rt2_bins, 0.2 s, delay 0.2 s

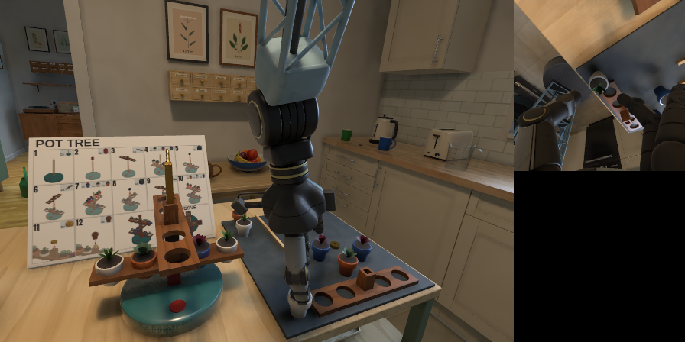R 533 81 98, -13 -17 -98, 65 -76 5, 63, tips 0 -44 176, 30 122 159, 0 42 178, -30 125 157. Camera 285 389 399, 75 -59 -29, -60 -80 5

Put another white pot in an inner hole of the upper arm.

0 128 127 110 130 128 128 165 128 131 128 128 128 128 128 125 128 128 128 128
